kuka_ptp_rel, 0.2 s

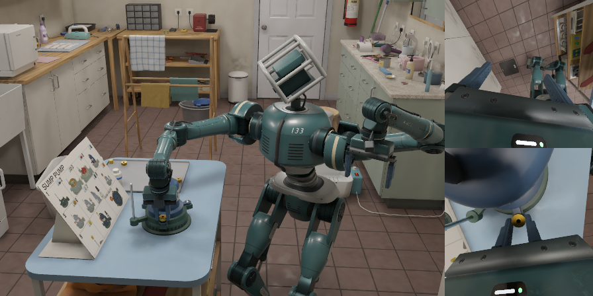R joints 92 25 -94 59 -87 101 -1, 562 -212 81, -17 -12 -98, -57 82 0, 27. L joints 168 70 -135 102 119 -115 29, 331 402 319, 0 0 -100, 0 -100 0, 110. Torso joints 323. Base. Camera 1560 784 924, -74 -55 -39, -59 80 0

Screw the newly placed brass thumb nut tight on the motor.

R: PTP_REL {A1 -0.60, A2 0.76, A3 0.98, A4 -2.58, A5 3.61, A6 -0.63, A7 22.09}
R: GRIP(17.4)
L: PTP_REL {A1 -0.02, A2 0.06, A3 -0.04, A4 0.08, A5 -0.06, A6 0.06, A7 0.01}
